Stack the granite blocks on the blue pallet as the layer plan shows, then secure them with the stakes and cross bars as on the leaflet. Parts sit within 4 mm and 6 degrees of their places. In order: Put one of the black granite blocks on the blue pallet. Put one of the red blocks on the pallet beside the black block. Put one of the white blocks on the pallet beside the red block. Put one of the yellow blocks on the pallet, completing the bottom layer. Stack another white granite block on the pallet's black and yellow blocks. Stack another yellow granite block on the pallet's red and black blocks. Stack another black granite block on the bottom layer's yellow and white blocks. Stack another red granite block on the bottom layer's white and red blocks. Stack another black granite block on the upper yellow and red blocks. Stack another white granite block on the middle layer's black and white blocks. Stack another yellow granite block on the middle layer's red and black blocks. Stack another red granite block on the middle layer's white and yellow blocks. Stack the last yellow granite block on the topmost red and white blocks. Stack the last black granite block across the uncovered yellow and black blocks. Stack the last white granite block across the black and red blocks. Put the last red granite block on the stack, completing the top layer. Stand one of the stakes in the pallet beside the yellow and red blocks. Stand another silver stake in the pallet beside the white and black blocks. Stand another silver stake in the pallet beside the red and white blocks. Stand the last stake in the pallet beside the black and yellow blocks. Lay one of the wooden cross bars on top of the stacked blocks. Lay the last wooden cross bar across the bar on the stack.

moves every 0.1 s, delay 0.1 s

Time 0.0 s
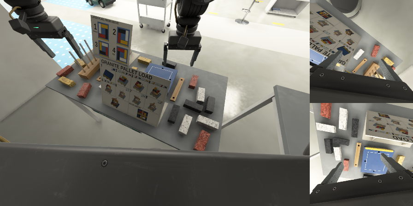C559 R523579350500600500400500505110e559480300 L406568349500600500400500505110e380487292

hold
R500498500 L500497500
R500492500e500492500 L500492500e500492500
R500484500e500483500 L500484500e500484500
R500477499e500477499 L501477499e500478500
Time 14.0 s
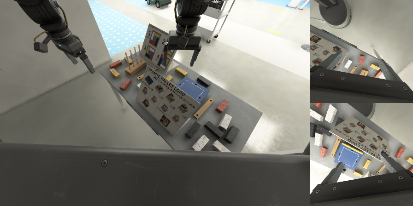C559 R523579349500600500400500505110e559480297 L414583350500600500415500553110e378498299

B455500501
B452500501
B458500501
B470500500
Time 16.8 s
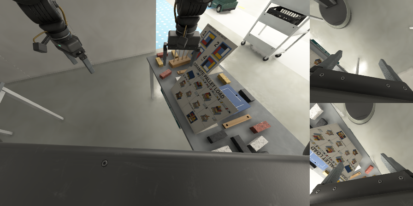C559 R523579350500600500400500505110e558480301 L413583350500600500415500553110e376498299

B500500528
R503500500 L503499501 B500500513
R504500500 L504500502 B502500500
L503500501 B507500488
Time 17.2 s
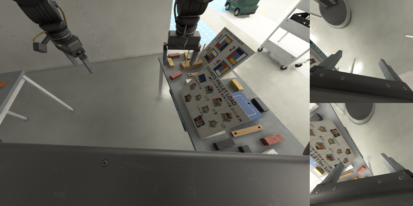C559 R523579350500600500400500505110e560480301 L414583351500600500415500553110e378498303

B513500478
B518500470
R501502503 L502501504 B524499462
B530499453
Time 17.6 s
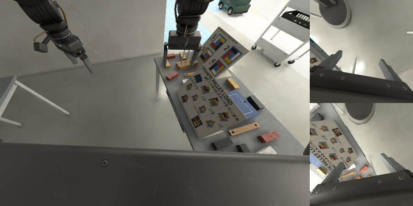C559 R524579350500600500400500505110e561480301 L414583351500600500415500553110e380498306

R503501501 B535498445
B539498439
B543498434
L502500501 B546497430
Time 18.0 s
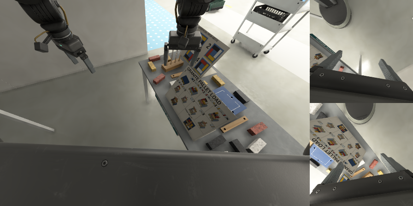C559 R524579350500600500400500505110e562480301 L414583351500600500415500553110e380498307

B549497423
B550496422
B552496419
L503499500 B553496418
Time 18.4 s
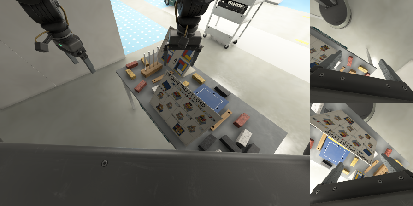C559 R524579350500600500400500505110e563480301 L414583351500600500415500553110e382498309

B553496419
B553496419
B552496421
B550496424
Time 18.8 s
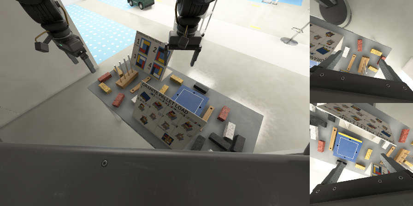C559 R524579350500600500400500505110e563480301 L414583351500600500415500553110e381498309

B546496428
B543497433
B540497440
L499499497 B536498447
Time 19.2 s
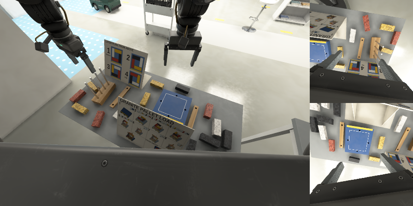C559 R524579350500600500400500505110e561480300 L414583351500600500415500553110e380498306

B531498453
B526498461
B520499469
B514499479
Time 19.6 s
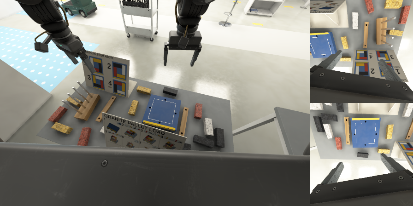C559 R524579350500600500400500505110e560480300 L414583351500600500415500553110e379498303

L499499497 B508499487
R497498497 L497499496
hold
L499499498
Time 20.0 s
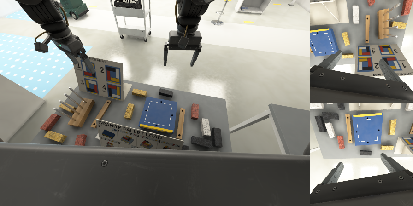C559 R523579350500600500400500505110e559480300 L414583351500600500415500553110e377498302

hold
hold
hold
hold
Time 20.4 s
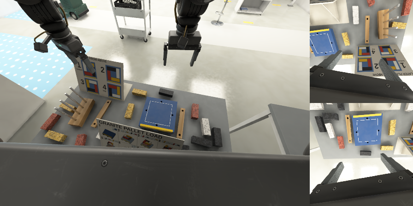C559 R523579350500600500400500505110e559480300 L414583351500600500415500553110e378498302

hold
R499506499 L499506499 B500500500
R501514498500501500500 L500514500
R505525494500505500500 L499526501
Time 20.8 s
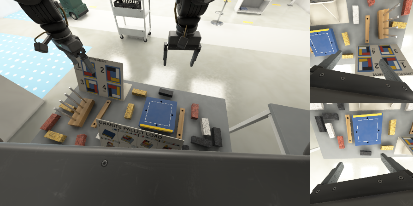C559 R523581350500600500400500505110e560481302 L414585351500600500415500553110e378500303

R509532489500510500460e515514514 L496533503500500500460
R513534483500514500460e526519517 L485531505500500500460e488524506
R516532478500517500460e534523518 L473523508500500500460e484524501
R517531476500519500461e536527518 L461518510e483520496
